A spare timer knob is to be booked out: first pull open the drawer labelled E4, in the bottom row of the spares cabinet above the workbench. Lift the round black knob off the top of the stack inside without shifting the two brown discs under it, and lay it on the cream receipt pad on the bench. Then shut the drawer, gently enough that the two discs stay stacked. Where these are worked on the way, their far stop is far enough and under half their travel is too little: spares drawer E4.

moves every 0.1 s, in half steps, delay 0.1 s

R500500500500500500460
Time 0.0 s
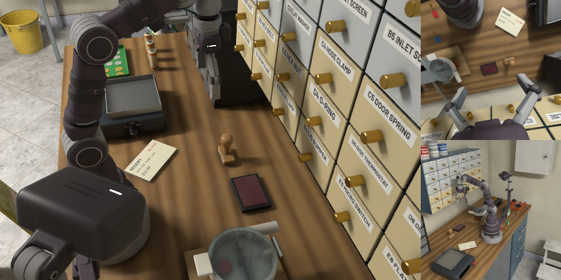C543 R498601398500600500476500597092e457568377

R512502486502498496460
R531504466500498489460
R554506441502496479500
R572508419504494472460
R581506402506492465460
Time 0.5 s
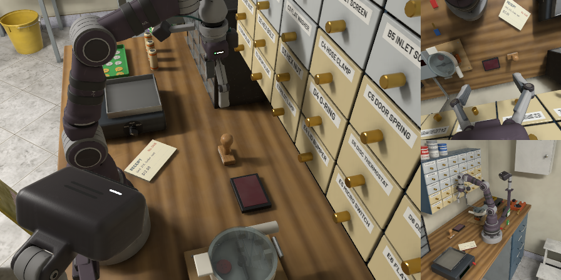C543 R505602391509600502474501597072e457568375

R585506391506494459463
R579502385504496455500
R572500384505498452500
R559496387506500451500
R546492391507502449500
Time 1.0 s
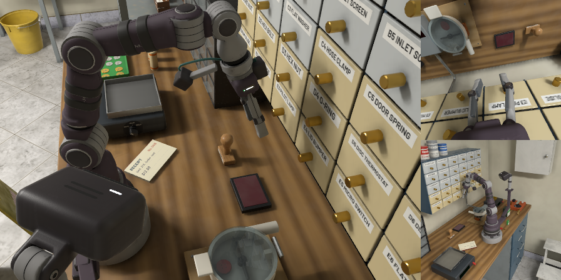C543 R520603369537593506472504596035e456567369

R543494405509504454500
R548500422507504461500
R553506448505504470500
R552510474
R540510490
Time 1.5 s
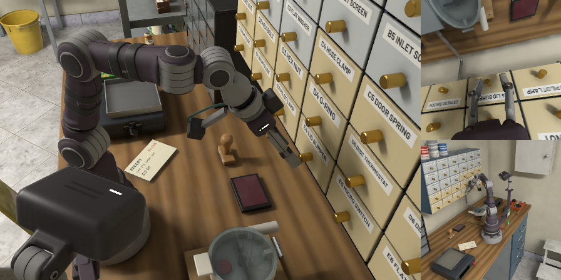C543 R529603355559580510475506597035e458568365

R526508498
hold
R506502500499500499464
hold
hold
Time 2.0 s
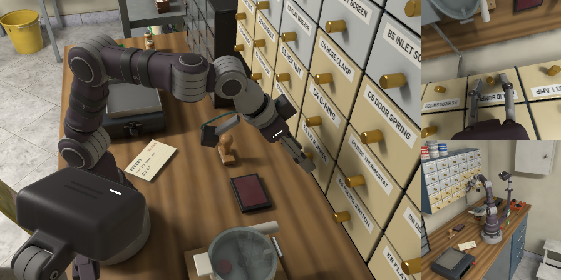C543 R533604355560579509476507597031e460569364

hold
hold
hold
hold
hold
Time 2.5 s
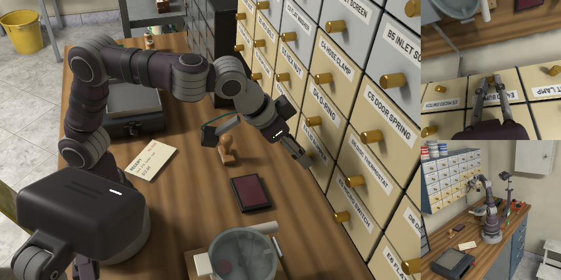C543 R533604354560579509476507597013e460569365

hold
hold
R487500498
R470500495
R447500490
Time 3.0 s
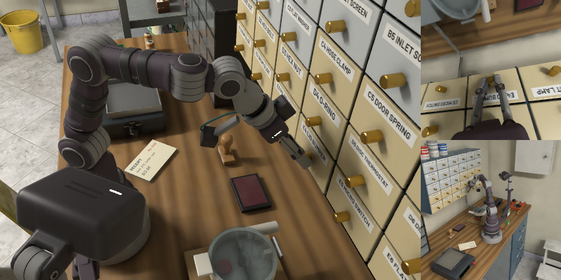C543 R531604354560579509476507597013e459568365

R428500485
R412500481501500501500
R405500480
R409500481501500501500
R421500483
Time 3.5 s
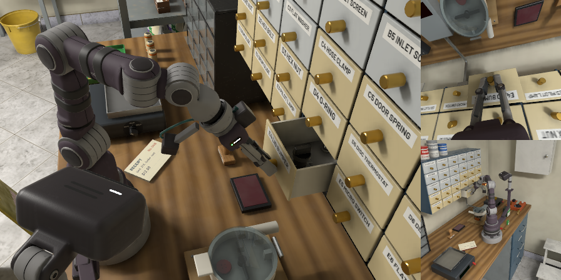C543 R515604350560579509476507597013e447566368

R440500488
R458500493
R475500496
R485500498501500501529
hold
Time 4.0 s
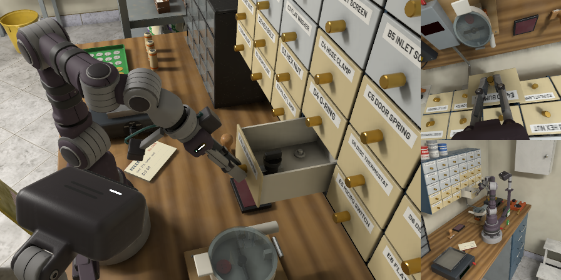C543 R507604348560579509476507597013e442566370

hold
hold
hold
hold
hold
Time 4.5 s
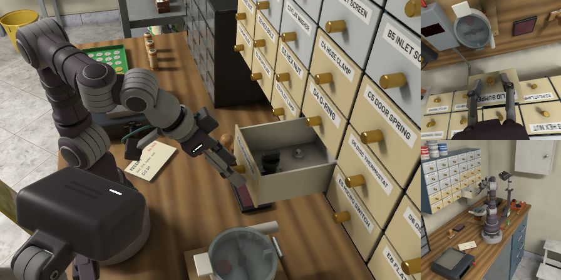C543 R506604348560579510476507597042e442566370

hold
hold
hold
R492480497500510503500
R485460495500520506500
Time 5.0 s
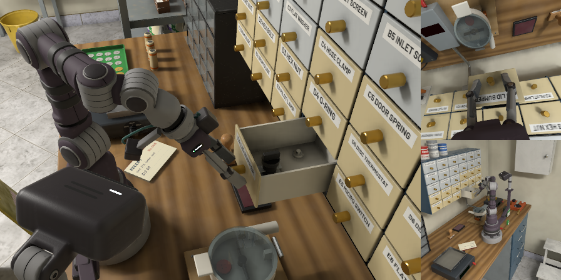C543 R506604348560580509477506597042e441566370

R480444494501532501500
R482440495503540497500
R493440498504544496500
R508444503504544499500
R539456513505540509500
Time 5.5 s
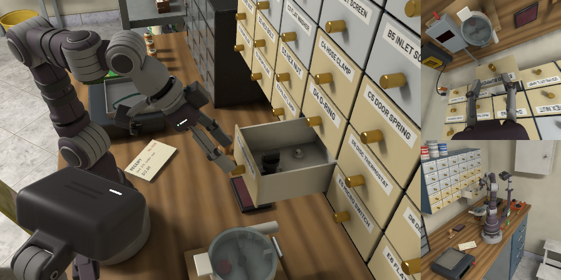C543 R504592347560580495502505600042e437567373

R567470522506534519500
R582484530508524526500
R580494530509514524500
R556500525
R531502515505502509500
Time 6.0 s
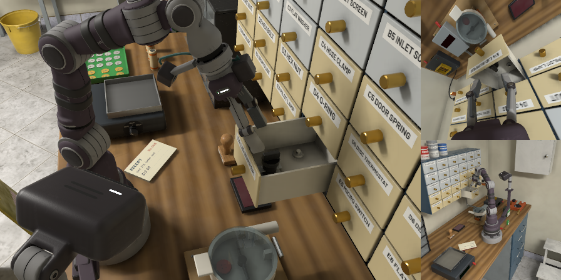C543 R517589352546588490518502598042e453567368

hold
hold
hold
hold
R504508496501500507500
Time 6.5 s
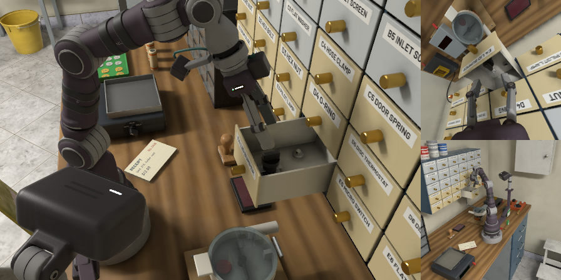C543 R518589353545589491518501598042e455567367

R509516495504500516500
R510526493506500521500
R512532495508500526500
R509538497506500527500
R507542499506500527500
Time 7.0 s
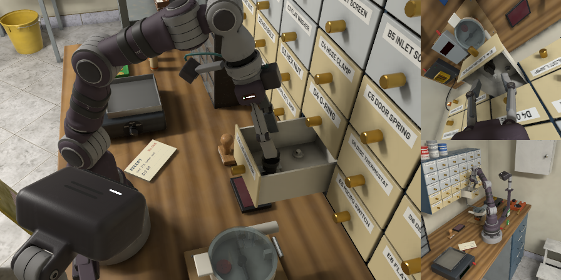C543 R520594352532594494518500598042e463570364

R503542500505500523500
R500538500502500517500
R500528500501500510500
R500518500
hold
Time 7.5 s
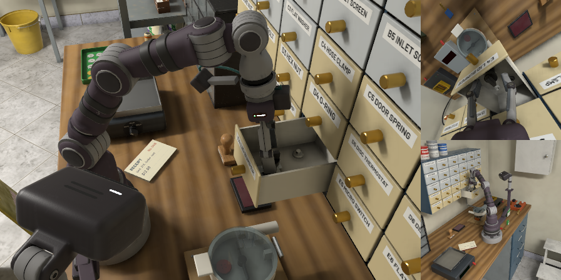C543 R521600352522598496518500598042e467572363

R500504500
hold
R500500500500500500460
R500500500500500500460
R500502500500500500460
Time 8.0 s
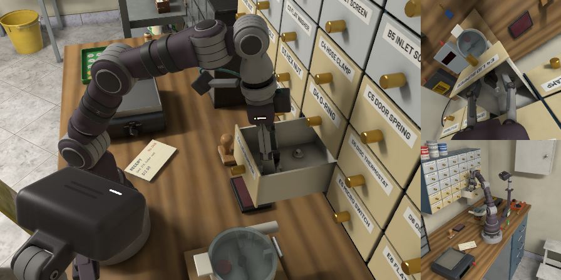C543 R521601352521598496518500598042e467572363

hold
R500500500500500500461
hold
hold
hold
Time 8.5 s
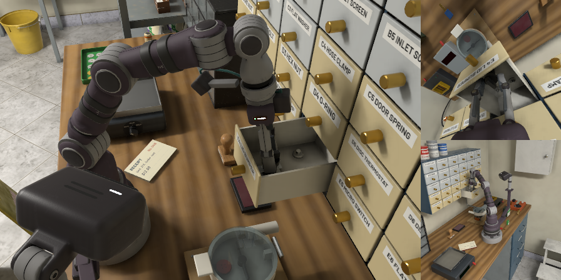C543 R521601352521598496518500598027e467572363

hold
hold
R500486500
R500472500500500497500
R500454500499500490500
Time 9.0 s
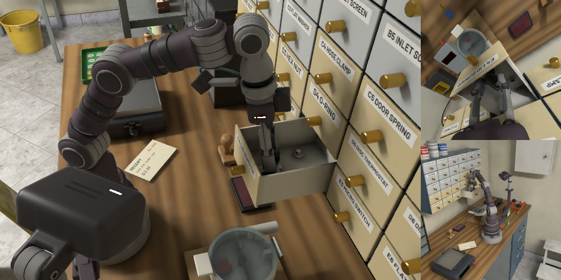C543 R521599352522598496518500598026e468573363

R499442499496500481500
R499438499495500477500
R497444500495500477500
R497462500498500483500
hold
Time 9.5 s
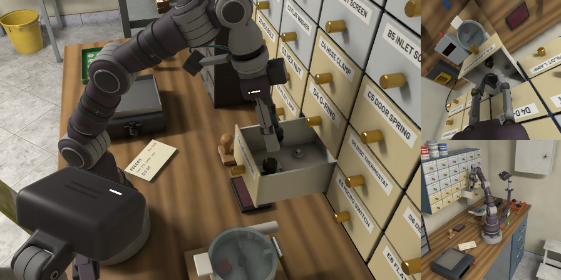C543 R520589352534594493518500598026e466571363

R500492500
hold
hold
hold
R479500522500496506500
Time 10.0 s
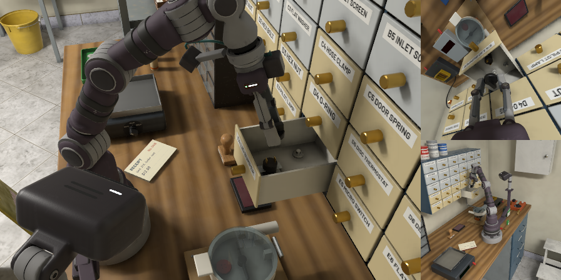C543 R520588352536593494518500598026e465571363

R457500548501492510500
R432500577502486517500
R416506595503484521500
R408516607503482521500
R408528613502482520500
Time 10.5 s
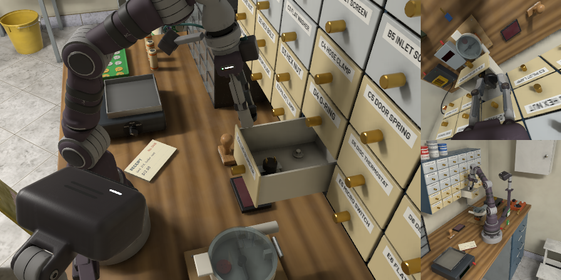C543 R508588366527596497510500599026e454567369

R414546613502484517500
R418560612502488514500
R424572609500490511500
R428580605500492508500
R433590598500494506500
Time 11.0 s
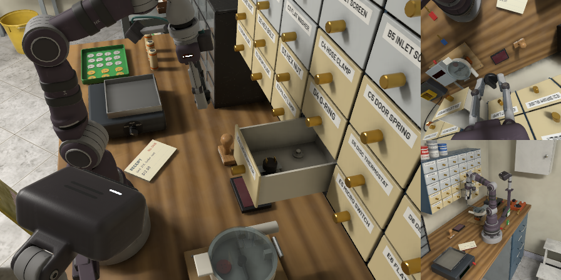C543 R492600388519598499502500600026e440566372

R434596594500494506500
R437604588501496504500
R440610583501496504500
R443616577
R445620573
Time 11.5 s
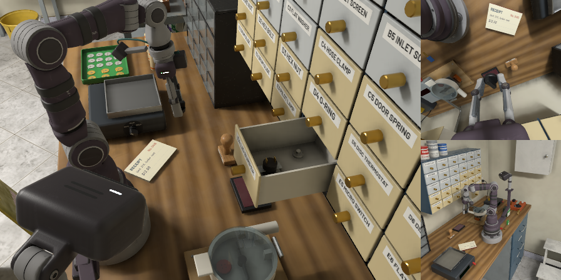C543 R480621405516599499499501600026e442566370

R447626566
R448628562503500500500
R448630556
R447630552e572534592
R448626543503498497500
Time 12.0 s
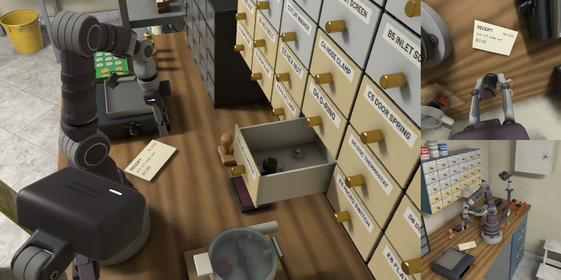C543 R471646417517599499499501600026e453568383

R448616535503496497500
R451600524503494497500
R457582515502494496500
R470554509
hold
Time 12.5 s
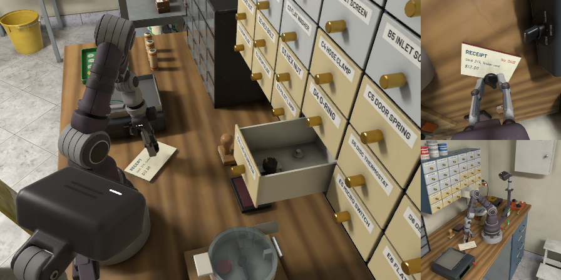C543 R462665422519598500496500600026e459579400

hold
R497504500
hold
hold
R500510500
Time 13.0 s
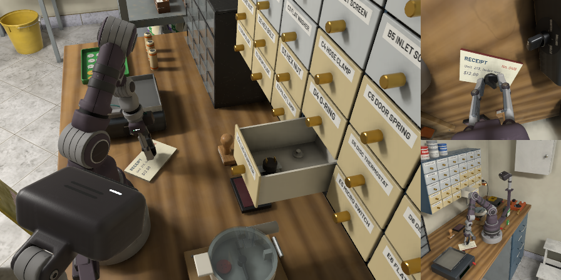C543 R461667422520598501496500600026e459580401

R500518500
R501522501
R501518501
R500514500
hold
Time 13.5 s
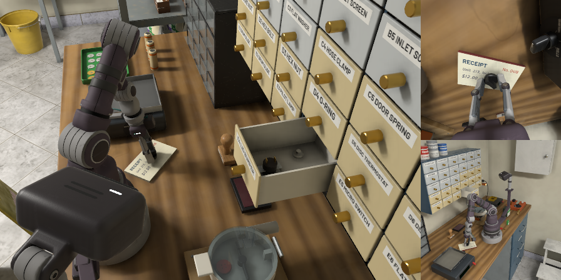C543 R461670422519598501496500600026e460582403

R500506500
R500502500500500500515
hold
R500500500
hold
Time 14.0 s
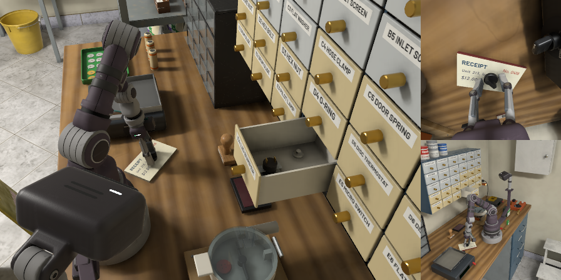C543 R461671422520598501496500600040e460583404

hold
hold
hold
hold
R501478499501500499500
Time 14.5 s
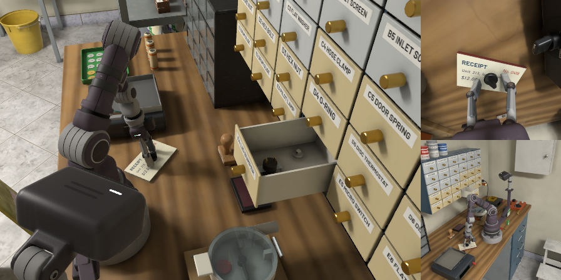C543 R461671422520598501496500600041e460583404

R509454495500500497500
R529430487
R552416474500500497500
R572412457
R584412441500498497500
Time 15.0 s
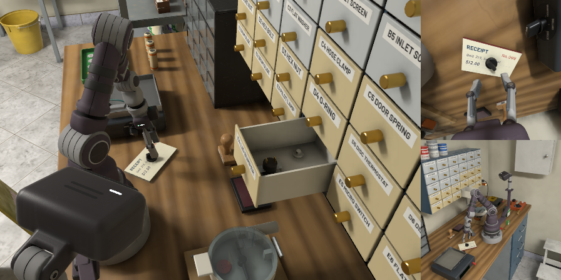C543 R468658419521598501496499600041e458573392

R589416425499498496500
R587420414500496494500
R584422405499496493500
R580424401499494490500
R576426397498492489500
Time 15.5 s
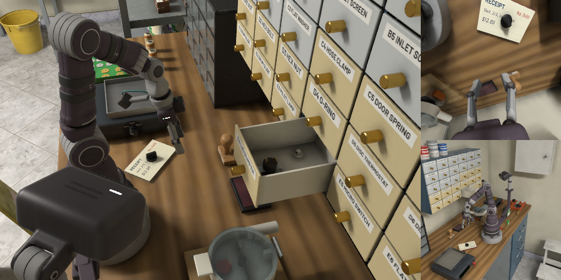C543 R485642403524597502493499600041e448566375

R569426392496490487500
R559424387491490484500
R549422383487488480500
R537420381484486477500
R524418379480484472500
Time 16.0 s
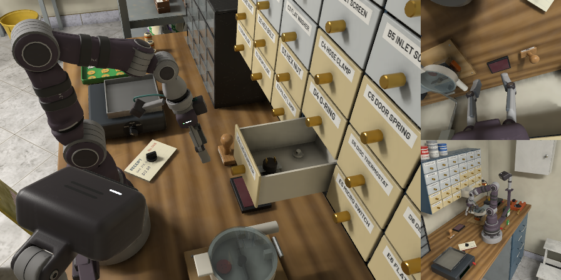C543 R496627381535594500485506599041e437567369

R511418377478484468500
R502418376476484465500
R493420375476484462500
R493422381479484462500
R509434401483488467500
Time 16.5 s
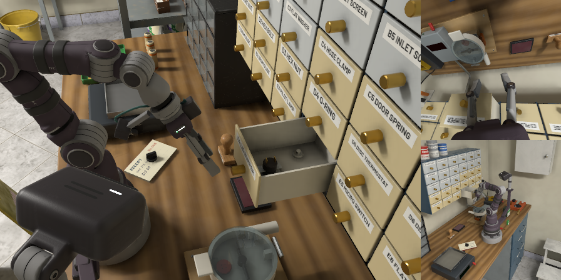C543 R497611357556583493477523595041e424571369

R529448429487492474500
R548466461489496483500
R556482486
R544492497
hold
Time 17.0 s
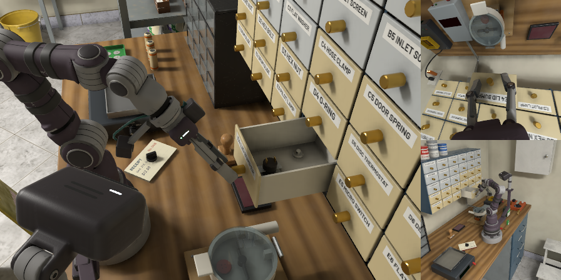C543 R505604349565575490477532592041e429569368

hold
hold
hold
hold
R511500503
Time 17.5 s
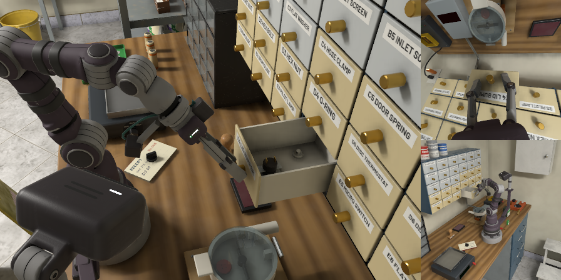C543 R506604349566575490477532592041e430568368

R522498506
R539498510
R553500513
R567500517
R576500520
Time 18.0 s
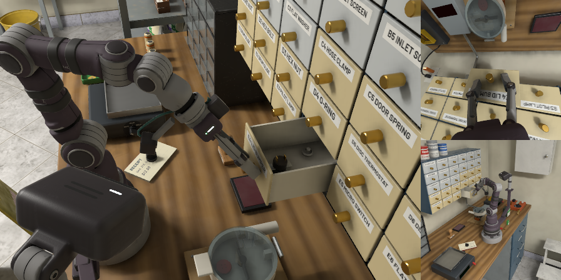C543 R514603351565575490477532592041e437567368

R581500520
R583500521
R574500518
R565500516
R550500513
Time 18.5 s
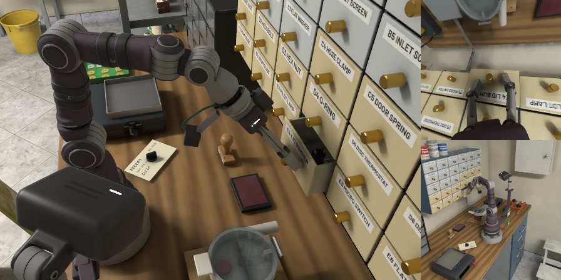C543 R529603355565575490477532592041e452566369

R536500510
R522500506
hold
hold
hold
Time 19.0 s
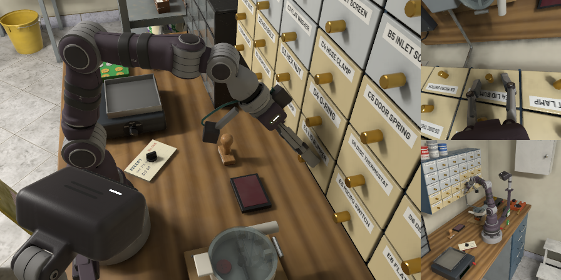C543 R534603356565575490478532592042e456567370

hold
R489498497501498499540
R471496492501498499540
R448492485500500500540
R433490483500500500540
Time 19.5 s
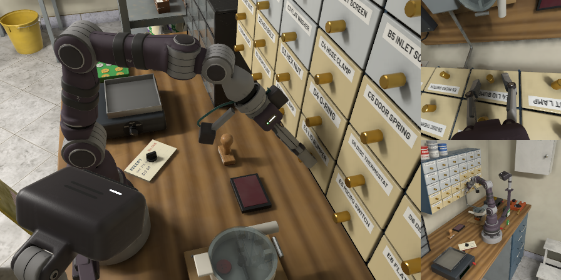C543 R530603355566575491477532592050e452567369

R434492485500500500540
R441494487500500500534
R461496490
hold
hold
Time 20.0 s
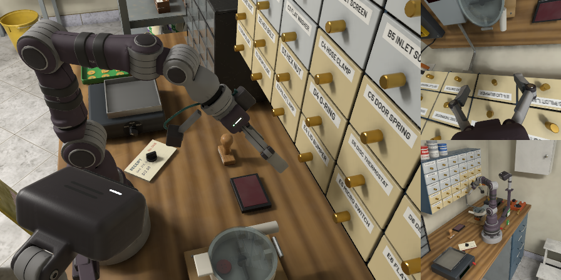C543 R520601352566574491477532592091e442566368

hold
hold
hold
hold
hold
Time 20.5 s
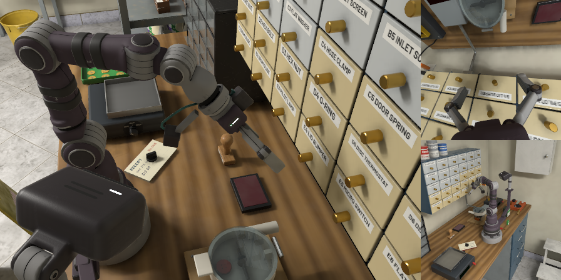C543 R520601352566575490477532592092e442566368

hold
hold
hold
hold
hold
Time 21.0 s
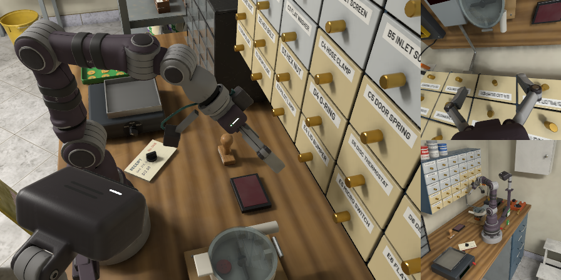C543 R520601352566575490477532592092e442566368

hold
hold
hold
hold
hold
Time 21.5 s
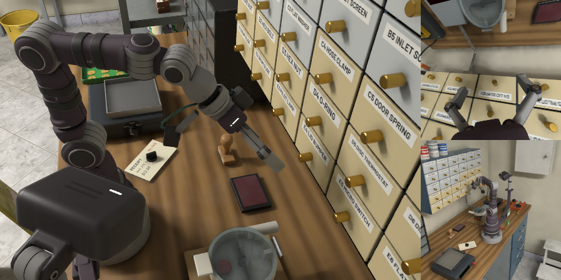C543 R520601352566575490477532592092e442566368

hold
hold
hold
hold
hold
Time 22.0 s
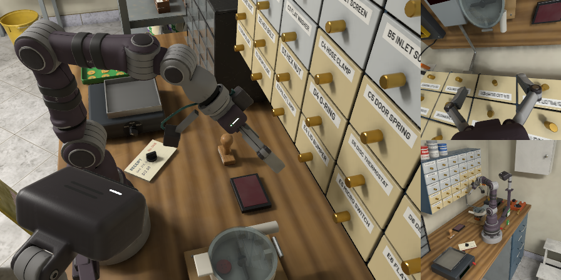C543 R520601352566575490477532592092e442566368

done
